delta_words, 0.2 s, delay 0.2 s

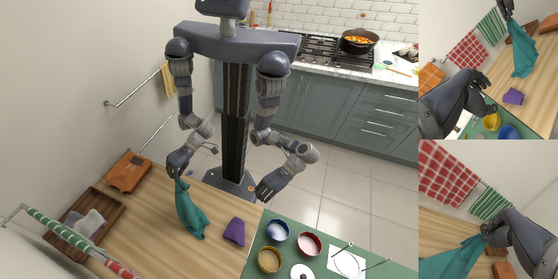R -184 758 466, -32 89 -32, -64 -45 -62, 0, tips 15 39 125, 23 50 126, 4 49 125, -13 47 122, -28 49 109. L 182 816 419, -23 97 -13, 84 26 47, 47, tips 15 -16 125, 21 -78 125, 4 -78 125, -13 -78 122, -28 -80 109. Base. Camera 1899, -4 75 66, 100 6 0

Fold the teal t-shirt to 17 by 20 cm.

R left 28 down 30 away 17 tipaway 2 tipright 1t504530486i496481491m501491495r500501500l500501500 L right 0 close 1t500501500i500500500m500500500r500501499l499501500 B500500500
